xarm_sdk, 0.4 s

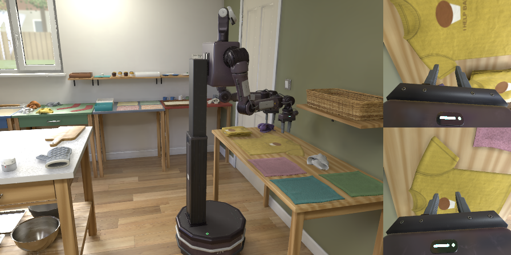R 486 -111 136, 1 0 -100, -98 -19 0, 40. L 495 135 136, 0 0 -100, -98 18 0, 40. Base. Camera -531 -1784 676, 20 94 -27, 98 -21 0
right.set_servo_cartesian([486.0, -111.1, 135.8, -179.7, -0.2, -79.0])
right.set_gripper_position(309)
left.set_servo_cartesian([495.3, 135.2, 135.5, 179.8, 0.0, -100.7])
left.set_gripper_position(311)
base.move(0.0, 0.0, 0.0)

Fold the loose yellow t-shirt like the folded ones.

right.set_servo_cartesian([502.1, -114.3, 136.9, -179.9, -0.1, -89.7])
left.set_servo_cartesian([509.7, 125.1, 137.2, 179.9, 0.1, -90.0])
base.move(0.0, -0.1, 0.0)
